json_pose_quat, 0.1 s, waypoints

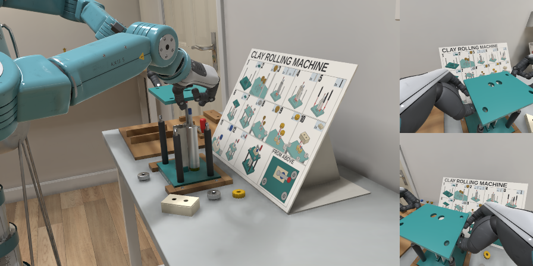R 482 -211 195, 1 64 -77, 100 -1 0, 14, tips 14 26 124, 15 68 125, 7 43 72. L 484 -44 195, -1 -65 -76, -100 0 0, 11, tips 14 -29 123, 16 -65 124, 7 -44 67. Base. Camera 215 -1036 393, 31 91 -29, 94 -34 -8
{"right": {"position": [0.482, -0.211, 0.195], "rotation": [0.239, -0.668, -0.661, -0.244], "gripper": 0.014, "thumb": [0.014, 0.026, 0.124], "index": [0.015, 0.068, 0.125], "middle": [0.007, 0.043, 0.072]}, "left": {"position": [0.484, -0.044, 0.195], "rotation": [0.245, 0.663, -0.665, 0.241], "gripper": 0.011, "thumb": [0.014, -0.029, 0.123], "index": [0.016, -0.065, 0.124], "middle": [0.007, -0.044, 0.067]}, "base": [0.000, 0.000, 0.000]}

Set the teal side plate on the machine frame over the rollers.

{"right": {"position": [0.483, -0.211, 0.194], "gripper": 0.015, "thumb": [0.015, 0.026, 0.124], "middle": [0.007, 0.043, 0.071]}, "left": {"position": [0.484, -0.045, 0.194], "rotation": [0.246, 0.663, -0.665, 0.243], "gripper": 0.014, "thumb": [0.015, -0.027, 0.124], "index": [0.016, -0.067, 0.125], "middle": [0.006, -0.043, 0.069]}, "base": [0.001, 0.000, 0.001]}
